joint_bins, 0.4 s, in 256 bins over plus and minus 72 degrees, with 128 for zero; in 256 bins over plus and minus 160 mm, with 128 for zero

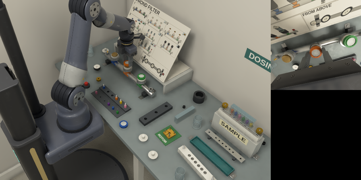R joints -18 32 94 0 55 18, 461 132 910, 0 -1 -100, 0 -100 1, 41. Torso joints 472. Base. Camera -233 -850 1892, 43 57 -70, 79 -61 -1

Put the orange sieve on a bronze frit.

128 130 129 128 125 128 89 128 128 128 128
